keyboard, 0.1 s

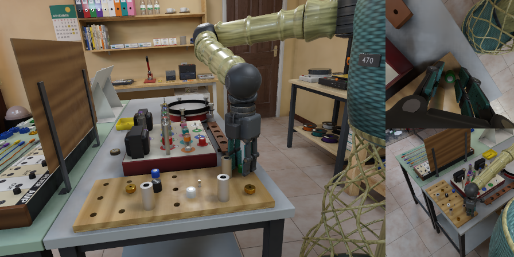R 119 321 591, 0 100 1, 68 1 -74, 35. Base. Camera 361, -2 33 94, 100 6 0

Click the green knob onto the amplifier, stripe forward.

> x24
